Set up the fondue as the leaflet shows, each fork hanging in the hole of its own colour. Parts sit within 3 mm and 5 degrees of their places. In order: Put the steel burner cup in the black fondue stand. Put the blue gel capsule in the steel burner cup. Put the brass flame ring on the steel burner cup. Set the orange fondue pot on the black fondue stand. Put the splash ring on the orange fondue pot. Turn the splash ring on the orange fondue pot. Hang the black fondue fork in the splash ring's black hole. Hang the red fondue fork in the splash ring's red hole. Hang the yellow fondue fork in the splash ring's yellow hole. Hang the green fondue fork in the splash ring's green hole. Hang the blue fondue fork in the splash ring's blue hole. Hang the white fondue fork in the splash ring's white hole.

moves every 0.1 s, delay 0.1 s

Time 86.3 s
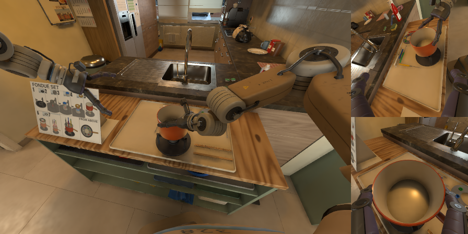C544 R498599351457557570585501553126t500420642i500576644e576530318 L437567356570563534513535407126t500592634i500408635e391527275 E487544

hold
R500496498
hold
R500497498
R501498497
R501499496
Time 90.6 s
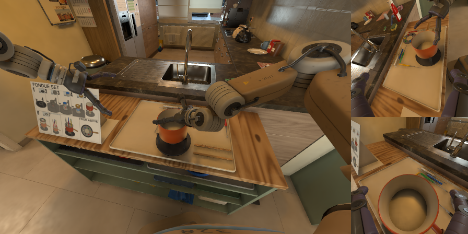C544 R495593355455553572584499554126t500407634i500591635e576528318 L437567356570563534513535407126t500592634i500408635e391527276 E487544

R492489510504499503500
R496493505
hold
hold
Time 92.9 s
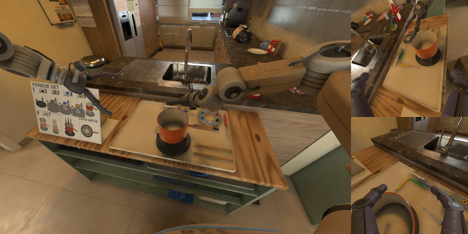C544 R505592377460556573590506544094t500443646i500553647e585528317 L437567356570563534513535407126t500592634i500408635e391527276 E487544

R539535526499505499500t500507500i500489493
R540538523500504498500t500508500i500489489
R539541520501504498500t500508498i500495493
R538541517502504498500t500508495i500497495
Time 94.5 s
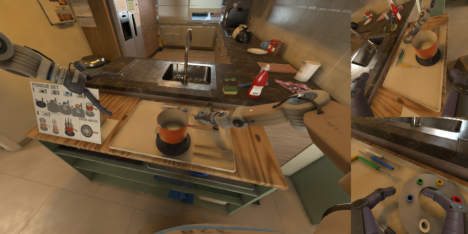C544 R542636398474557578595500532054t500464635i500535635e591556314 L436567356570563534513535407126t500592634i500408635e391527276 E487544

hold
R500503498
R500509497500501501500
R500516497
R500518498
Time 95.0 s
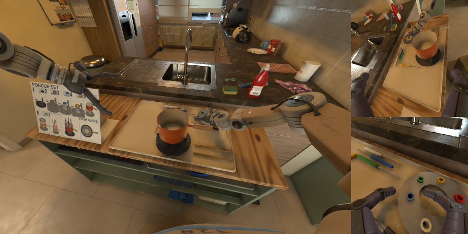C544 R542639397474557578595500531054t500464635i500535635e590557314 L436567356570563534513535407126t500592634i500408635e391527276 E487544

R499515497
R500509498
hold
hold
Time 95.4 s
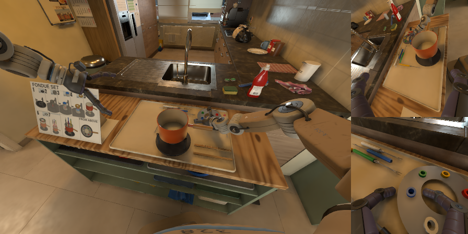C544 R542644397474557578595501531054t500464634i500535635e587562313 L437567356570563534513535407126t500592634i500408635e391527276 E487544

Ri500501501
hold
Rt500500501
Ri500502501
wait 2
Rt500505496i500496496
Ri500495496
hold
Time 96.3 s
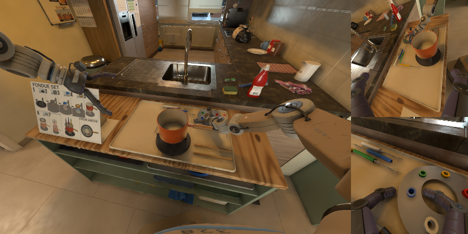C544 R542644397474557578595501531053t500465634i500535635e587562313 L436567356570563534513535407126t500592634i500408635e391527276 E487544

Rt500502498i500496498
Ri500496499
Ri500495500
R500499498t500496502i500495500
Rt500501501i500495499
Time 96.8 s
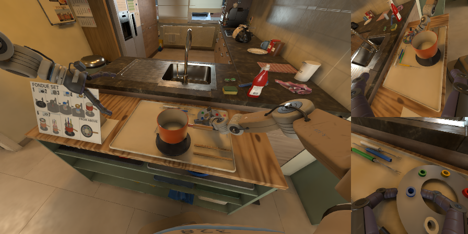C544 R542645397474557578595500531043t500468630i500528631e587563313 L436567356570563534513535407126t500592634i500408635e391527276 E487544

Rt500509498i500486494
Rt500516495i500479489
Rt500517494i500478488
Rt500519492i500474487
Rt500518491
hold
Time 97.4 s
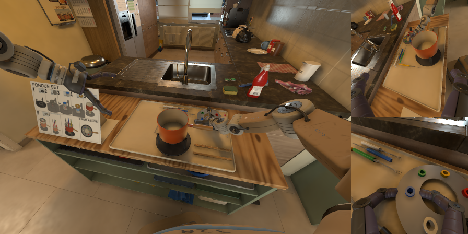C544 R542645397474557578595501531040t500470631i500526630e587563313 L436567356570563534513535407126t500592634i500408635e391527276 E487544

hold
R500498499
R500496499
R500491499
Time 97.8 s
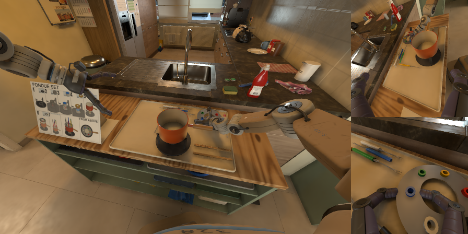C544 R542645397474557578595500531040t500470630i500527631e587563313 L436567356570563534513535407126t500592634i500408635e391527276 E487544

R500485499
R498478498t500515493i500475487
R496470496t500517492i500472485
R492461493501499500500
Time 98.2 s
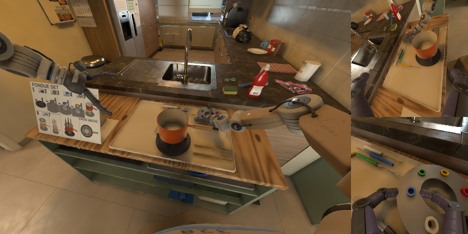C544 R541639396474557578595501531040t500471630i500527631e589559313 L436567356570563534513535407126t500592634i500408635e391527276 E487544

R488454491500498500500e510469502
R483451488500498499500e506467502
R479447485500497499500e505467501
R477450481500497500500e503471500
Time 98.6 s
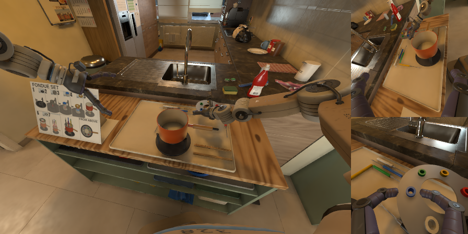C544 R536621393473557577594500533040t500471630i500527631e594547314 L436567356570563534513535407126t500592634i500408635e391527276 E487544

R474451478500497500500
R471458475500496499500
R466462471500495499500
R462472467500495500500
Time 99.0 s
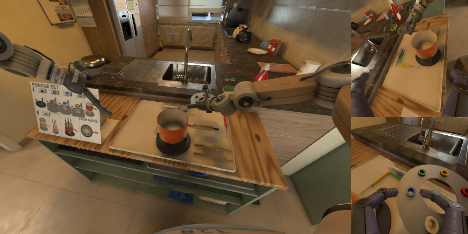C544 R525602383468557576592500538040t500471630i500527631e596535313 L436567356570563534513535407126t500592634i500408635e391527276 E487544

R459480465500495500500
R457488463500495500500
R456494463500495499500
R455497462500494499500e458494508
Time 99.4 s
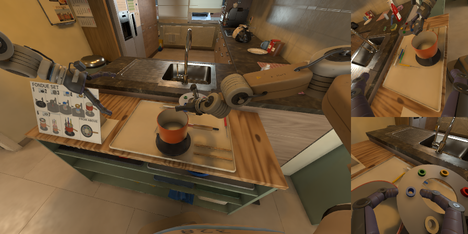C544 R508595369463557573589500545040t500471630i500527631e587529316 L437567356570563534513535407126t500592634i500408635e391527276 E487544

R457498463500494500500e456493506
R459498463500495500500e455495503
R464499466500496500500e457501502
R472502472500496500500
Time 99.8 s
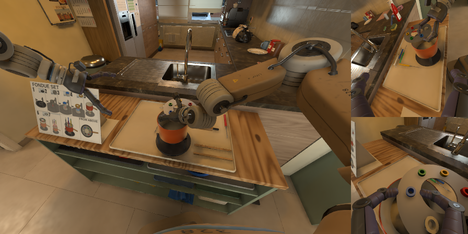C544 R490595354457557570586500552040t500471630i500527631e569527319 L437567356570563534513535407126t500592634i500408635e391527276 E487544

R482505481500497499500
R491507489
R498506495
R501503498
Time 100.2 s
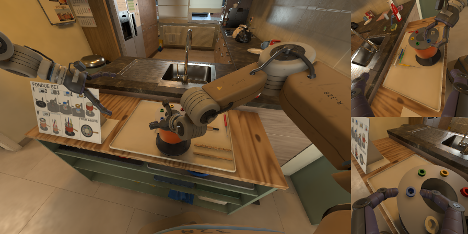C544 R482598348455557569584500555040t500471630i500527631e559529319 L437567356570563534513535407126t500592634i500408635e391527276 E487544

hold
hold
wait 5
R502499498
hold
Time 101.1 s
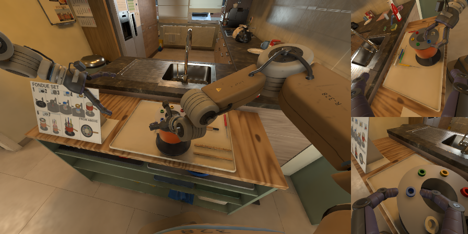C544 R483598348455557569584500555040t500471630i500527631e558530319 L437567356570563534513535407126t500592634i500408635e391527276 E487544

hold
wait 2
R501500498499500498500
R501502497
R501503497
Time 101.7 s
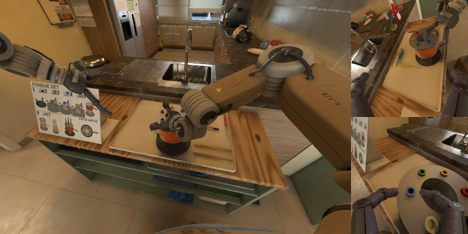C544 R483599347456558568584499555040t500471630i500527631e558530319 L437567356570563534513535407126t500592634i500408635e391527276 E487544

R501504498500500499500
R501504498
R501504498
R501503499
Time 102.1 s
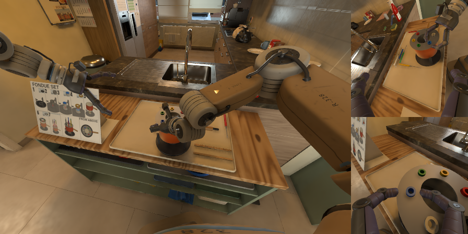C544 R483601347457559568584499555040t500471630i500527631e557531319 L437567356570563534513535407126t500592634i500408635e391527276 E487544

R501501499
R501500498
R501499498
hold
